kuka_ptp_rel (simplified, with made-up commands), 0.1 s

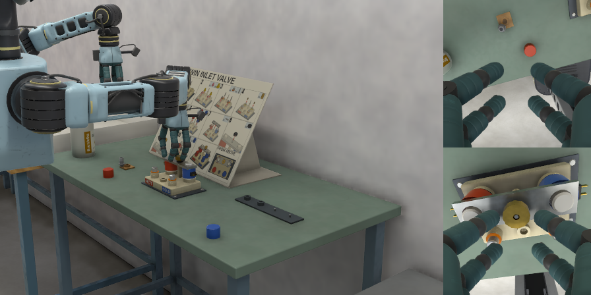R joints 87 -4 -89 57 -89 92 -27, 497 66 871, -9 0 -100, -4 -100 0, 30, tips 19 -23 131, 19 23 131, -19 23 131, -19 -23 131. L joints 114 69 -90 115 -73 106 -51, 402 284 1033, 0 0 -100, -17 -99 0, 24, tips 19 20 131, 19 -20 131, -19 -19 131, -19 19 131. Torso joints 623. Base. Camera -226 -1439 1354, 49 83 -27, 86 -51 -1

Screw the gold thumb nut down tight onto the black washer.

R: PTP_REL {A1 0.29, A2 -0.02, A3 -0.48, A4 0.13, A5 -0.43, A6 0.27, A7 -11.73}
R: GRIP(29.6)
L: GRIP(23.9)
